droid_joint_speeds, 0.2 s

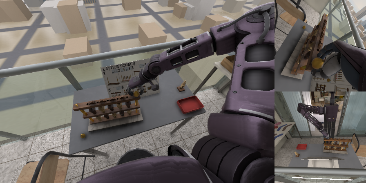R joints 118 43 -139 120 101 -23 -11, 416 -91 282, -2 -8 -100, 30 95 -8, 36, tips 13 14 104, 20 63 105, 6 64 105, -8 34 55, -18 33 50. Torso joints 811. Base. Head -15 54. Camera 121 -21 722, 56 -15 -81, -25 -97 0

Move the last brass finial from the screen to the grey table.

[-0.14, 0.21, 0.28, 0.36, -2.07, -0.41, 2.79, 0.55, 0.000, 0.000, 0.000, 0.000, 0.000, 0.000, 0.000, 0.000, 0.000, 0.000, 0.000, 0.000, 0.000, 0.000, 0.000, -0.004, 0.000, 0.000, 0.00, 0.00, 0.00]
